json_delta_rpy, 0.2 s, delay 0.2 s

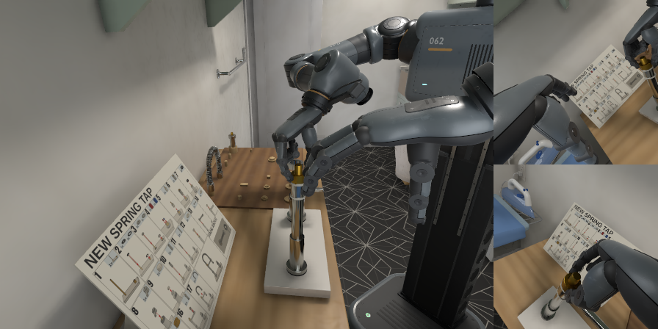R 617 -45 288, 7 23 -97, 94 -33 -1, 13, tips 16 26 123, 25 66 125, 6 45 64, -14 42 57. L 718 189 386, 15 -21 -97, -55 79 -26, 96, tips 17 13 122, 29 -106 123, 6 -107 125, -18 -107 121. Base. Camera 983 374 570, -46 -78 -42, -85 53 -6

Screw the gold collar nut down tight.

{"right": {"position": {"x": -0.6, "y": 0.8, "z": -0.1}, "rotation": {"roll": 0.2, "pitch": 0.0, "yaw": -9.6}, "grip": 0.00, "thumb": {"thumb_x": -1.3, "thumb_y": -8.1, "thumb_z": 3.6}, "index": {"index_x": 0.5, "index_y": 8.5, "index_z": 4.9}}}
